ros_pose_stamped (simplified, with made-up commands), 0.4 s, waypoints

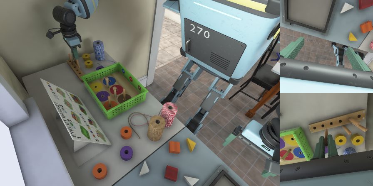R 477 -505 815, 1 0 -100, -11 -99 0, 9. L 358 332 867, 0 0 -100, 0 -100 0, 110. Base. Camera 726 223 1327, -48 -46 -75, -73 68 6
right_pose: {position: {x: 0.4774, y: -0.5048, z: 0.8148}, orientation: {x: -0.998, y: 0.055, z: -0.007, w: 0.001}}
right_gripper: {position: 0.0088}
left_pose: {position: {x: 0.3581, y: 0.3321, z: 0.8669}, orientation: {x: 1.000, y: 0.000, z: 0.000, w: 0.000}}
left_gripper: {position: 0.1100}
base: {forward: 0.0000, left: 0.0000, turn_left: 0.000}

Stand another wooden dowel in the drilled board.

right_pose: {position: {x: 0.4335, y: -0.3597, z: 0.8647}, orientation: {x: -0.998, y: 0.055, z: -0.005, w: 0.003}}
right_gripper: {position: 0.0000}
left_pose: {position: {x: 0.3581, y: 0.3322, z: 0.8668}, orientation: {x: 1.000, y: 0.000, z: 0.000, w: 0.000}}
base: {forward: 0.0000, left: 0.0001, turn_left: 0.000}
